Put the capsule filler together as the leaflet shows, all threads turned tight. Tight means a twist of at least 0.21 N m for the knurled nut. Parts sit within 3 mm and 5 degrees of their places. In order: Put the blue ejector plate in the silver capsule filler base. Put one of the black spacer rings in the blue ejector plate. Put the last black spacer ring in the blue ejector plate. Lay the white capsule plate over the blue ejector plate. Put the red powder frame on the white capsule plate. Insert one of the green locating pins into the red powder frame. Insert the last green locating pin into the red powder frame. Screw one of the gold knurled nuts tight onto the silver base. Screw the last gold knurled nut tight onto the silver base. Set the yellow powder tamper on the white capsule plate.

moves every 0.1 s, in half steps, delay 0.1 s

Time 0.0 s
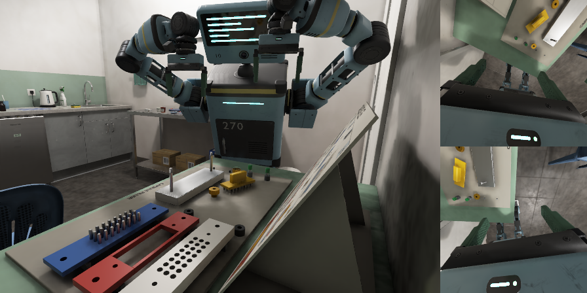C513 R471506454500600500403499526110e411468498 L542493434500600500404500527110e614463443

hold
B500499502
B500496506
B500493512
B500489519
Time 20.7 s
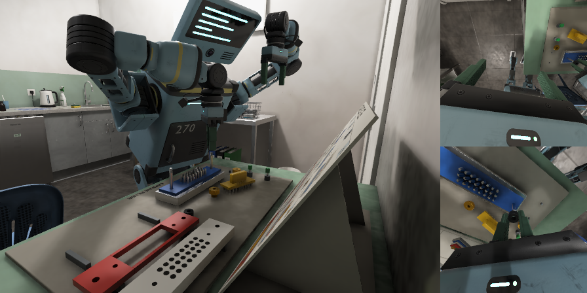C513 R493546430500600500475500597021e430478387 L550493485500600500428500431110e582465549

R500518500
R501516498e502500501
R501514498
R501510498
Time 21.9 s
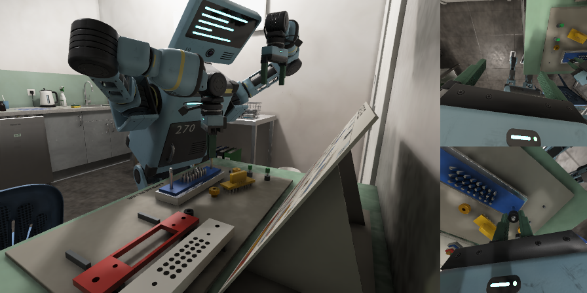C513 R493551430500600500475500597021e431479386 L550493485500600500428500431110e582465549

hold
hold
R500524500
R500548500
R500548500
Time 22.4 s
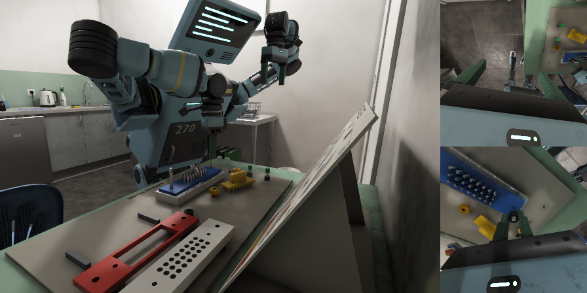C513 R493553430500600500475500597021e432481386 L550493485500600500428500431110e582465549

R501532498
R500516500
R500506500
hold
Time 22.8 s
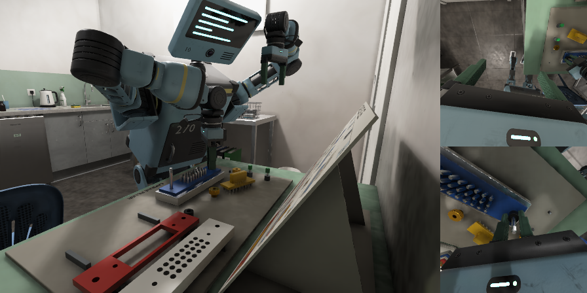C513 R493561430500600500475500597021e433485385 L550493485500600500428500431110e582465549

hold
R500504500500500500511
hold
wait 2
R500502500
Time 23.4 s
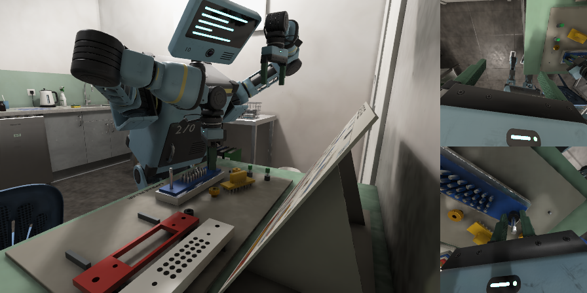C513 R493561430500600500475500597032e433485385 L550493485500600500428500431110e582465549

hold
R500478500
R500442500e487470509
R499414489500496500508e472460511
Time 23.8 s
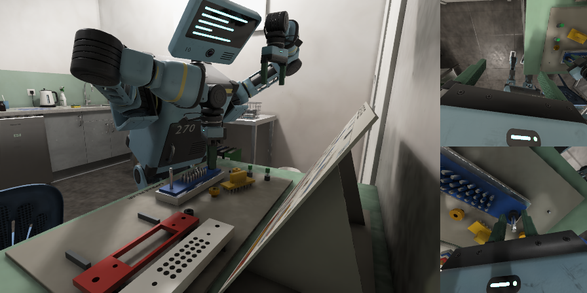C513 R493560430500600500475500597032e433484385 L550493485500600500428500431110e582465549

R494404471500488500500e456462510
R490432441500478500500
R484480408500466500500
R481522391499460502500
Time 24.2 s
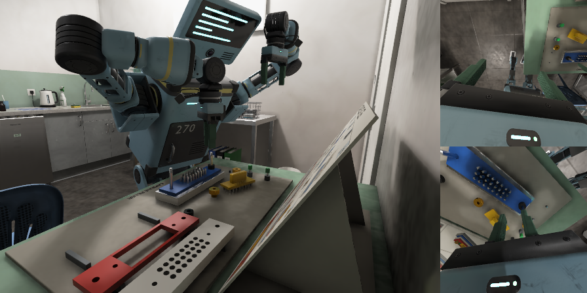C513 R491542421501600500464500593032e424478386 L550493485500600500428500431110e582465549

R481540384499458502500
R480544386500458500500e455544491
R480544386498458499500e460536495
R481542389498458499500e472532496
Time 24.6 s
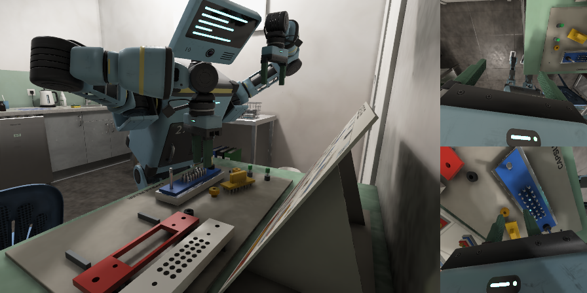C513 R487550396500600501437499578040e412488383 L550493485500600500428500431110e582465549

R482544387498458499500e480530496
R483540398498462499500
R486532417498468499500
R490522445498478499500
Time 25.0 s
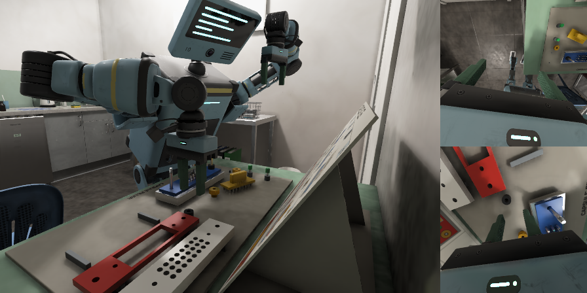C513 R483558374500600500418500557040e407495382 L550493485500600500428500431110e582465549

R496510476
hold
hold
hold
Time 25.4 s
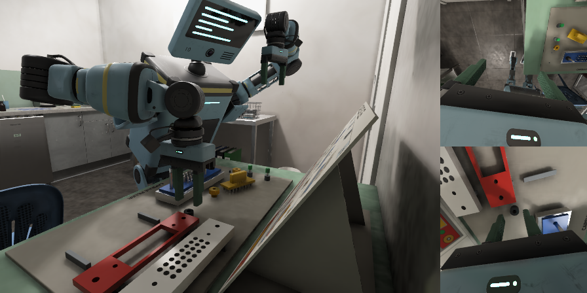C513 R482560369500600500414500551040e407496382 L550493485500600500428500431110e582465549

hold
R500518500
R501534502
R499542504
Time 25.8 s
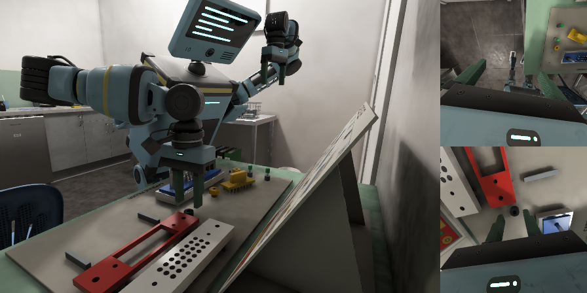C513 R482562369500600500414500551040e407497382 L550493485500600500428500431110e582465549

R501536502500498500500
R499522502
R500506500500500500500
hold
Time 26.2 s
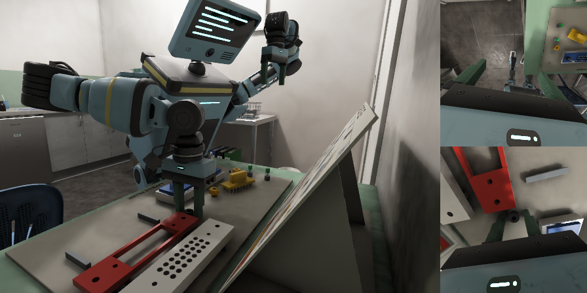C513 R482569369500600500414500550040e407500382 L550493485500600500428500431110e582465549

hold
R500500500500500500460
hold
hold
hold
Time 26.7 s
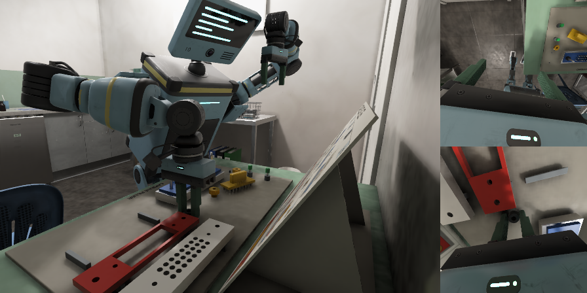C513 R482569369500600500414500551025e407500382 L550493485500600500428500431110e582465549

R499494502
R493470510
R485442523e481476507
R475422537e468468512
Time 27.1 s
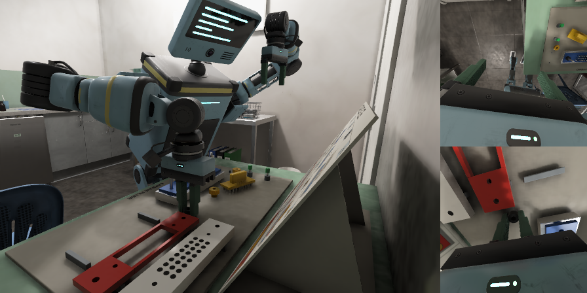C513 R482566370500600500414500551021e406499382 L550493485500600500428500431110e582465549

R467416549
R461418558
R458426561
R461442556
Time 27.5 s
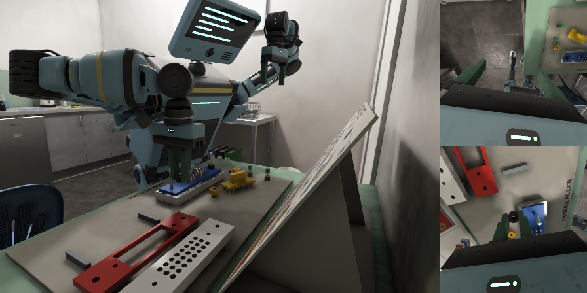C513 R475549380500600499414501551021e398493385 L550493485500600500428500431110e582465549

R471462544
R485482525
R495494509
hold
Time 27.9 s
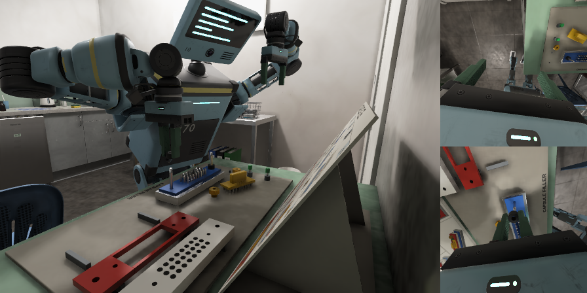C513 R469540389500600500414500551021e392492387 L550493485500600500428500431110e582465549

hold
R500516500
R500532500
R500532500
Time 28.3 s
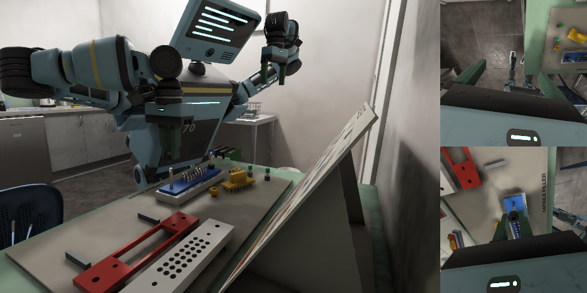C513 R469542389500600500414500551021e392493387 L550493485500600500428500431110e582465549

R500522500
R500518500
R500518500e502498501
R501516498
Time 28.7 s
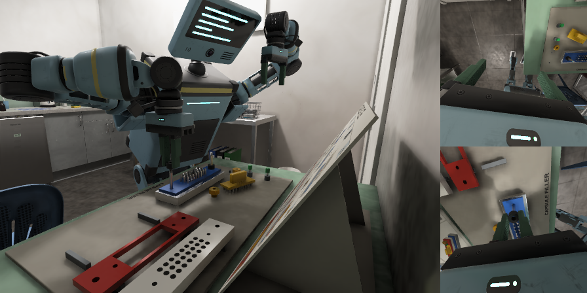C513 R469547389500600500414500551021e392495387 L550493485500600500428500431110e582465549

R501512498
R501510498
R500508500
R499504504
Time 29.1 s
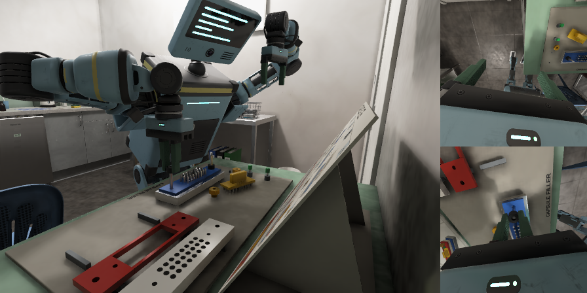C513 R469550389500600500414500551021e392495387 L550493485500600500428500431110e582465549

R498504508
hold
R499504504
R500504500
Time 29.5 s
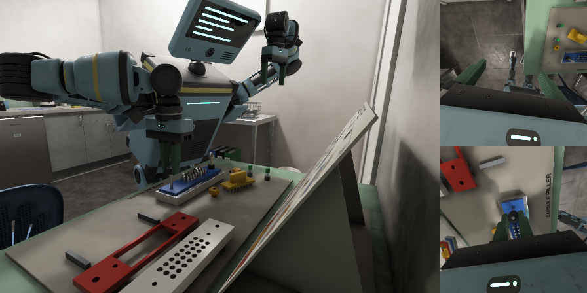C513 R469550389500600499414501551021e392495387 L550493485500600500428500431110e582465549

R501506498
hold
hold
hold
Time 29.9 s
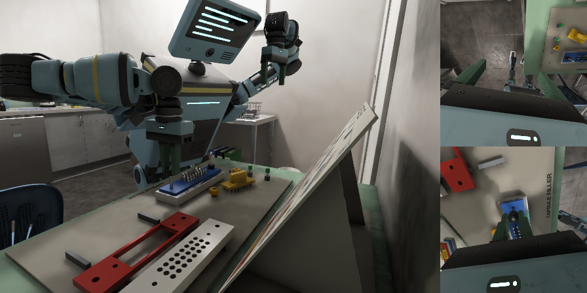C513 R469551389500600500414500551021e392495386 L550493485500600500428500431110e582465549

R500524500
R500548500
R500548500
R500534500
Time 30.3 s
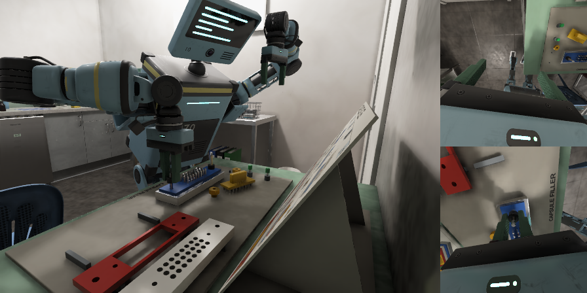C513 R469558389500600500414500551021e392497386 L550493485500600500428500431110e582465549

R500516500
hold
hold
R500500500500500500511
hold
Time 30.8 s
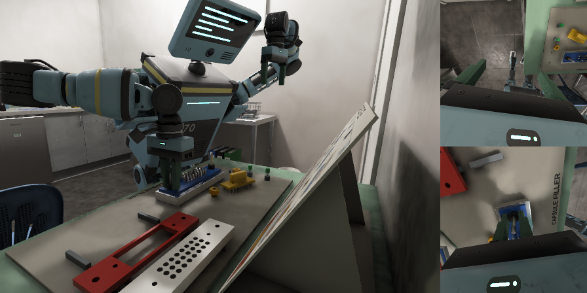C513 R469561389500600500414500551021e392499386 L550493485500600500428500431110e582465549

hold
hold
R500482500
R501448498
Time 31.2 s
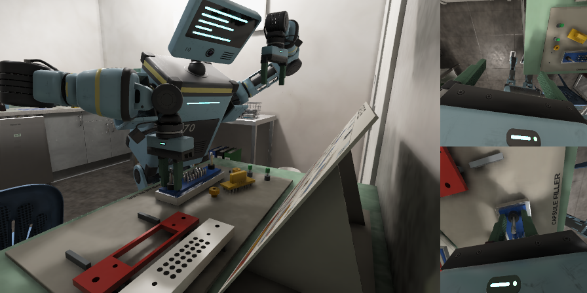C513 R469561389500600500414500551032e392499386 L550493485500600500428500431110e582465549

R507428483500500500540e503472503
R514432456
R522458429
R530490409
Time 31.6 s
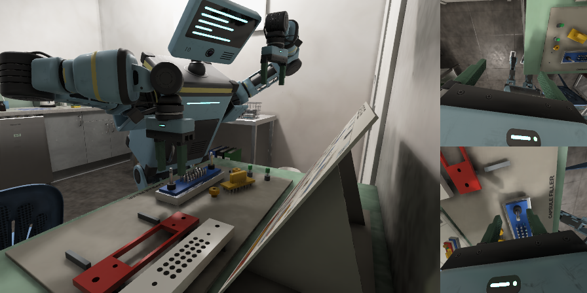C513 R471548385500600500414500551060e393494386 L550493485500600500428500431110e582465549

R533516397
R534524393e554500486
R534524393e560496488
R534522393
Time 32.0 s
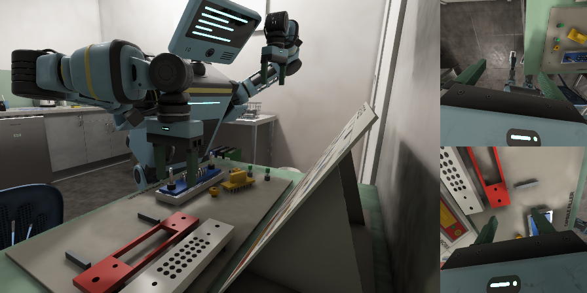C513 R477549364499600501414499551072e403494384 L550493485500600500428500431110e582465549

R536524394
R534526393
R531522405
R526518422
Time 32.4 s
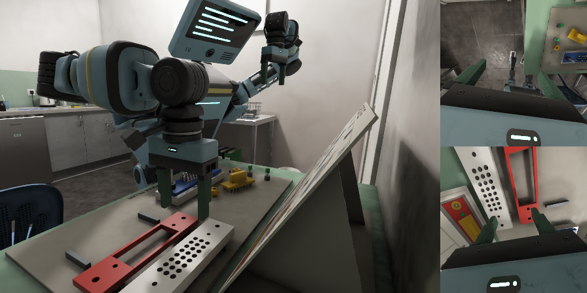C513 R484554341499600501414499551072e419495381 L550493485500600500428500431110e582465549

R516512450
R507508477
R502502494
hold
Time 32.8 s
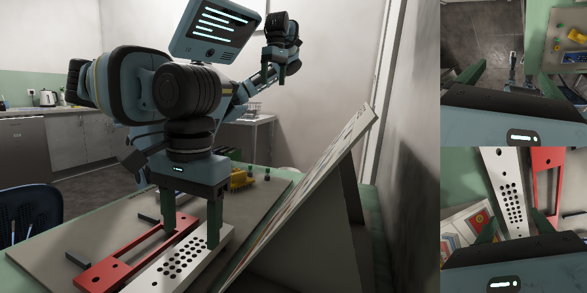C513 R488556330499600500414499550072e431498381 L550493485500600500428500431110e582465549

hold
R500522500 L500500500
R500542500
R498548499
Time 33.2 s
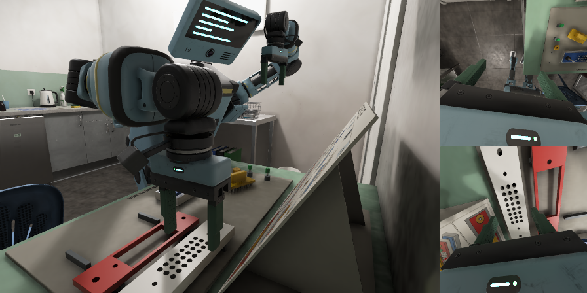C513 R488558330499600500414500551072e430499381 L550493485500600500428500431110e582465549

R498540499
R499524502
hold
R500500500
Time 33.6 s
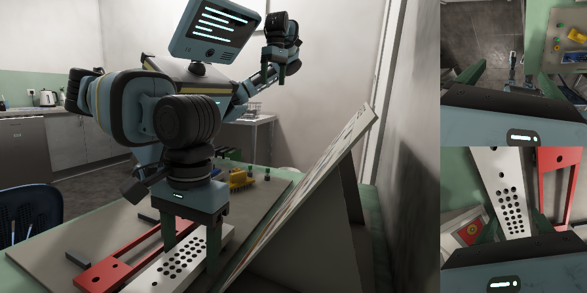C513 R488566330499600500414499551072e430503381 L550493485500600500428500431110e582465549

hold
R500500500500500500460
R500500500500500500460
R500500500500500500460
R500500500500500500460
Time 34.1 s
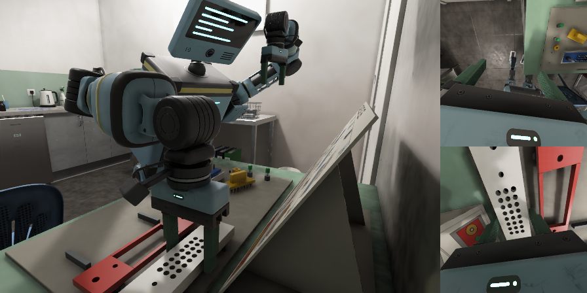C513 R488566330499600500414500551056e430503381 L550493485500600500428500431110e582465549

R501494502500500500490
R503472519500500500490
R505446543501500498490e466462501
R508442575
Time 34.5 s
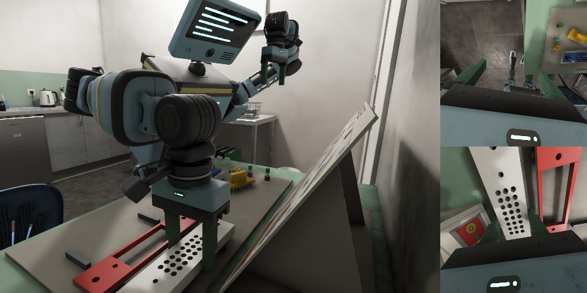C513 R488564332499600500414499551056e429502381 L550493485500600500428500431110e582465549

R509458602500500500500
R509472615
R511474615
R513474616
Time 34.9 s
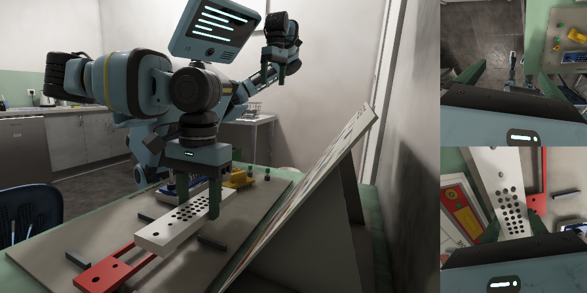C513 R490555351500600499414500551056e419495381 L550493485500600500428500431110e582465550

R512476618e488480505
R511476617e498476506
R511476615e507474506
R512474618
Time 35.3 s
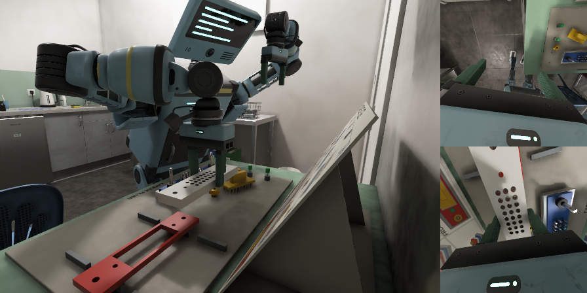C513 R492550376500600499414500551056e415491382 L550493485500600500428500431110e582465549

R514476614
R510480596
R508484573502500501500
R505490541
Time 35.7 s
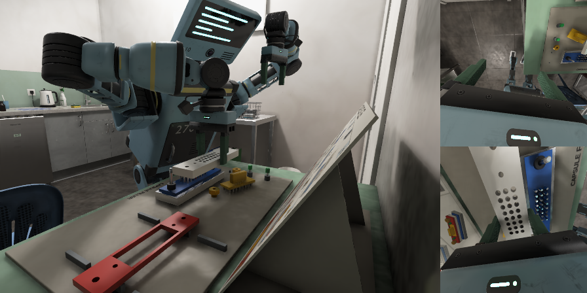C513 R495546399500600499414500551056e419486383 L550493485500600500428500431110e582465549

R502496515
hold
hold
R473500515
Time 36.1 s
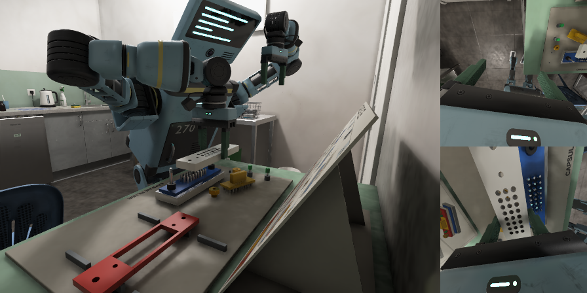C513 R495544404500600500414500551056e421485384 L550493485500600500428500431110e582465549

R448500531e456498502
R438500535498500499500e449496504
R446502530
R467508520
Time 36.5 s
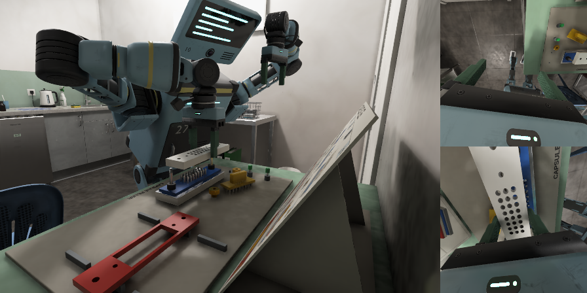C513 R487545409501600500414501551056e414485384 L550493485500600500428500431110e582465549

R490512506
R500516500
R500516500
R501516498
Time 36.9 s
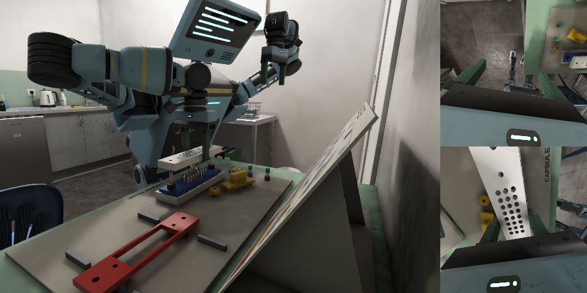C513 R483547412500600500414500551056e411486384 L550493485500600500428500431110e582465549

R501514496
R501508498
R501504498
R499504502
